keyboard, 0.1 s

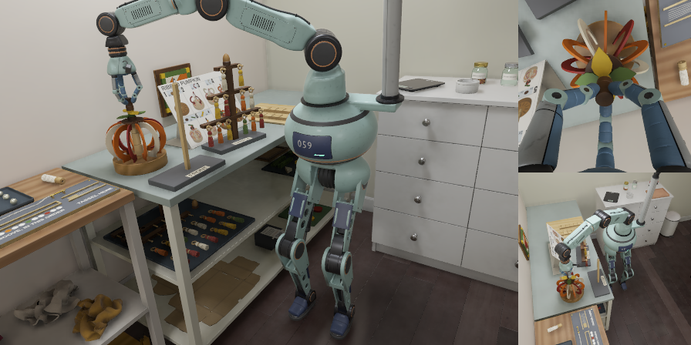R -483 272 1341, 1 100 0, -100 1 -7, 15, tips 0 -16 146, 14 6 146, -12 9 145. Base. Camera 1283, -3 40 92, 100 7 0

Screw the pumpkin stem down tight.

> f2 e2 x2 thumb 0 2 -1 index -3 -2 -3 middle 3 -2 -2
